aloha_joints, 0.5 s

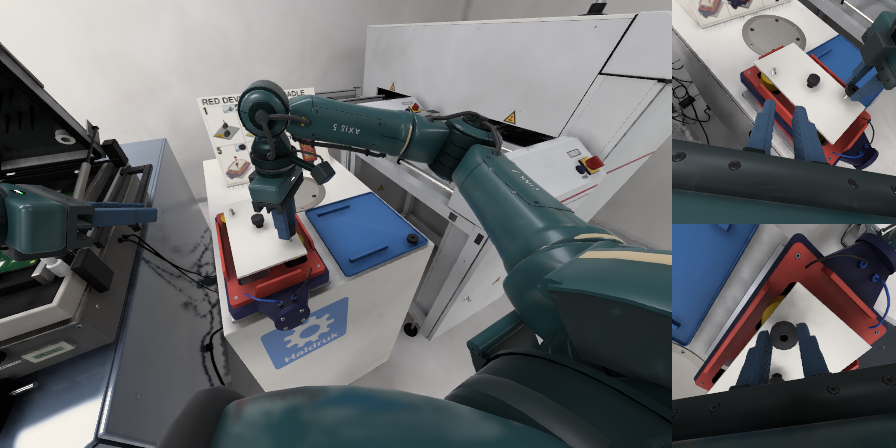R joints 93 31 -79 101 -84 102 -162, 440 -102 142, 0 0 -100, -79 61 0, 28. L joints 97 62 -82 125 -95 45 20, 468 102 227, 53 -65 -55, -77 -64 1, 20. Torso joints 381. Base. Head -27 40. Camera 105 -38 428, 68 -34 -65, -45 -89 0
[1.694, 1.081, -1.433, 2.182, -1.663, 0.783, 0.347, 0.18, 1.631, 0.541, -1.379, 1.761, -1.472, 1.780, -2.819, 0.25, 0.381, 0.000, 0.000, 0.000, -0.467, 0.704]

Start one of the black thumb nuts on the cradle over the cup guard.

[1.694, 1.080, -1.433, 2.183, -1.663, 0.783, 0.349, 0.18, 1.611, 0.547, -1.392, 1.774, -1.492, 1.764, -2.816, 0.00, 0.380, 0.000, 0.000, 0.000, -0.467, 0.704]
